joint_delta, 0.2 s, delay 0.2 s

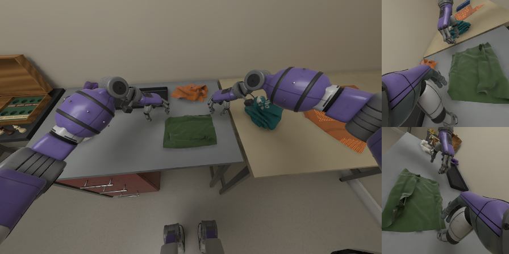R joints 88 49 -83 85 96 -45 -34, 540 -168 885, 0 0 -100, 49 87 0, 27, tips 15 26 125, 23 68 126, 6 69 125, -10 40 66. L joints 64 34 -43 86 68 -67 -30, 543 113 885, 0 0 -100, -49 87 0, 73, tips 15 -5 124, 23 -92 125, 6 -93 125, -10 -40 66. Torso joints 466. Base. Head -5 55. Camera 142 -6 1343, 57 -5 -82, -9 -100 0

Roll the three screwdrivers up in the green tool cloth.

R489429521392561453360501t500500500i500500500m500500500r500500499 L537440481393535490384463t500481500i500520500m500520500r500500500
